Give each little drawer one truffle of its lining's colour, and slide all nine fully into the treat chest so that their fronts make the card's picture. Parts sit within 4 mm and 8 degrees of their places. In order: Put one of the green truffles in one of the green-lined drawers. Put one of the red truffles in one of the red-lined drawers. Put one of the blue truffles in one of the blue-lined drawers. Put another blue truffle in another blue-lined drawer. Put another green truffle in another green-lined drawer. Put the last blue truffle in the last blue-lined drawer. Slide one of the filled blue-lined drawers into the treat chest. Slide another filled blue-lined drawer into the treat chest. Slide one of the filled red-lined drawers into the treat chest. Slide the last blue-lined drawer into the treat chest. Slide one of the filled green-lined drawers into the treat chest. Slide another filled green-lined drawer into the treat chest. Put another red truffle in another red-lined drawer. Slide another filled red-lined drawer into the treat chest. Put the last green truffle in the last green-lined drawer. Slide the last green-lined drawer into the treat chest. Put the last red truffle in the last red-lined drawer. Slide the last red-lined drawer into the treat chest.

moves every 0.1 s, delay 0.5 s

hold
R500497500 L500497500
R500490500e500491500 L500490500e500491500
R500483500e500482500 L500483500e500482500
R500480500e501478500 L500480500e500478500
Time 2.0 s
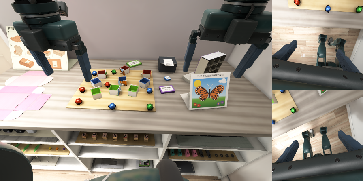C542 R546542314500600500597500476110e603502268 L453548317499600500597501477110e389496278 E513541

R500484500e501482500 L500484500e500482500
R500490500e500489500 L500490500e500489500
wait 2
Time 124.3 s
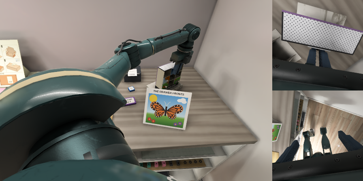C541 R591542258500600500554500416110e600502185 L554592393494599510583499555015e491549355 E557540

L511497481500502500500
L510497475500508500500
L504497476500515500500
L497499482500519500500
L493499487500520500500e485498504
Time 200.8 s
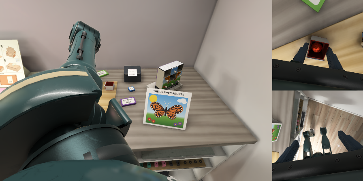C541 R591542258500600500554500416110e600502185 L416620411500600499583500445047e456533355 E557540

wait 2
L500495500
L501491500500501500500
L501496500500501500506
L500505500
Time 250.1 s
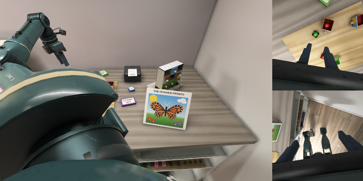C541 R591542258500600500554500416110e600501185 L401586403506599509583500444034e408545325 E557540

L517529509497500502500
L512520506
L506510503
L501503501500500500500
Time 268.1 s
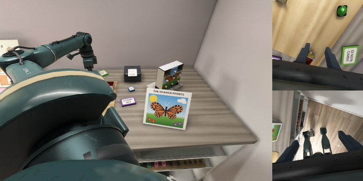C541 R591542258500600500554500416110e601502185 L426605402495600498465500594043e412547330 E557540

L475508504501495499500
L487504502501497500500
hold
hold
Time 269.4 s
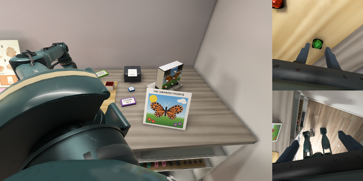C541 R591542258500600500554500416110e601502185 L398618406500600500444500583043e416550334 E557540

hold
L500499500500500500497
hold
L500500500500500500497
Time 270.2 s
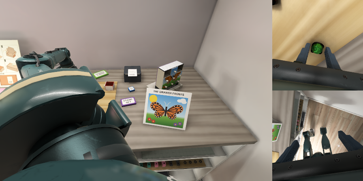C541 R591542258500600500554500416110e601502185 L398623406500600500443500582039e417551335 E557540

L500500500500500500497
L500500500500500500497
L500500500500500500497
hold
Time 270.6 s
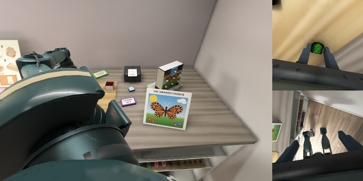C541 R591542258500600500554500416110e601502185 L398623406500600500443500582034e417551335 E557540

L500500500500500500497
L500500500500500500497
L500500500500500500497
L500500500500500500497
hold
L500500500500500500497
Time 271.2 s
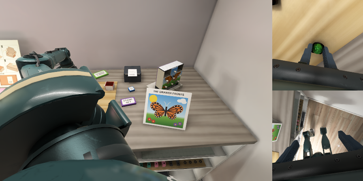C541 R591542258500600500554500416110e601502185 L398623406500600500443500582029e417551335 E557540

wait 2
L501491499500502500500
L502482495500505500500
L504479484500509500500
L506480472500513500500
L509485462500516500500
L511491456500517500500e471500452
L513495454500517500500e476500454
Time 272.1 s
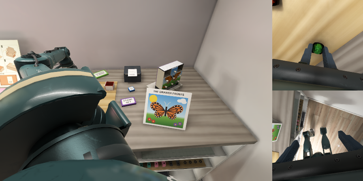C541 R591542258500600500554500416110e601502185 L399619405500600500445500584029e415550333 E557540

L513497453499517500500e481500455
L514497453499517500500
L514498453499517499500
L513497455499517499500
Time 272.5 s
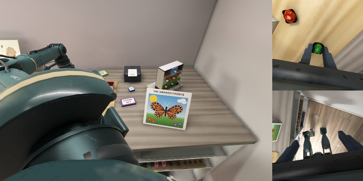C541 R591542258500600500554500416110e601502185 L402613391500600501464499593029e403548316 E557540

L512498458499516499500
L510499467499512499500
Re500500499 L507500477499508499500e498482483
L504500488e499481492
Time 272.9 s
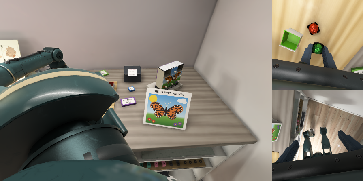C541 R591542258500600500554500416110e601502185 L407611372499600501488499599029e396547298 E557540

Le500488499
L501501500500500499500
hold
L500501500
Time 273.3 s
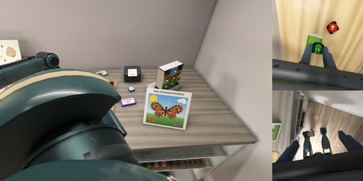C541 R591542258500600500554500416110e601502185 L411610358500600500506500600029e394543285 E557540

L499506501500501500500
L499512501
L499515501500501500500
L500515501e500499504
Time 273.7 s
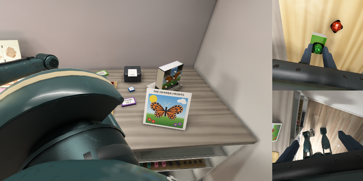C541 R591543258500600500554500416110e601502185 L412611357500600500507500600029e394541285 E557540

L500510500e501493506
L500504500500500501506e501489505
L500501500
hold
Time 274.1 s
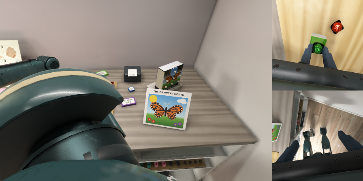C541 R591543258500600500554500416110e601502185 L411615357501600500508500600028e394542286 E557540

hold
L500500500500500500506
hold
hold
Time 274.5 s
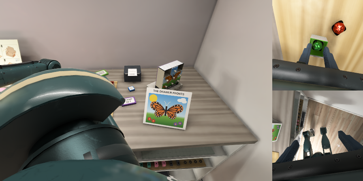C541 R591541258500600500554500416110e600502185 L411616357500600500508500600034e394538288 E557540

hold
L498498500500493500470
L497496501500483500500
L497496501500468500500
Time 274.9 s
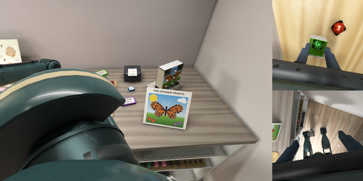C541 R591541258500600500554500416110e600501185 L411616357500600500508500600040e394538288 E557540

L499498500500457500500e500500500
L500500500500452500500
L500500500500450500500
L500500500500450500500e500501500
L500500500501453500500
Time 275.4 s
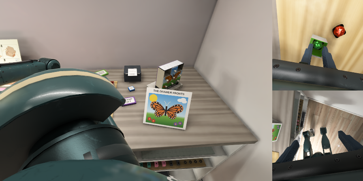C541 R591541258500600500554500416110e600501185 L411615357500600500484500599018e394537288 E557540

L501499501500469499500e504470509
L501499500500485499500e514437526
L500500500500492500500e522430534
L500501499500493501500e522451529
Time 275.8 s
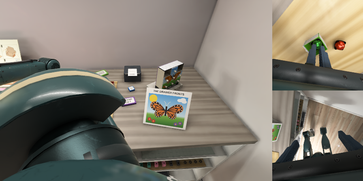C541 R591542258500600500554500416110e600502185 L410615357500600500424500565010e394537288 E557540

L499500500500493500500e520466523
L500501500500494500500e517476519
L500500501500494500500e514482515
L500500500500495500500e511487512
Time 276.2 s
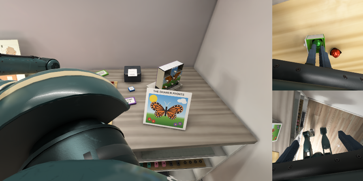C541 R591542258500600500554500416110e600502185 L411615357500600500408500538010e399519296 E557540

L499500500500494500500e511488511
L500500500500494500500e510490510
L501500500500494500500e510491510
L501500500500495500500e510492509
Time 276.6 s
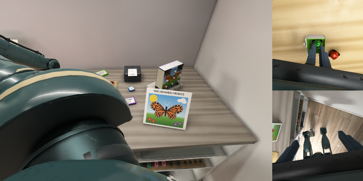C541 R591542258500600500554500416110e600502185 L411616357500600500404500529010e406507304 E557540

L500500500500494500500e509493509
L500500500500494500500e508494508
L500500500500494500500e508494508
L500500500500494500500e508495507
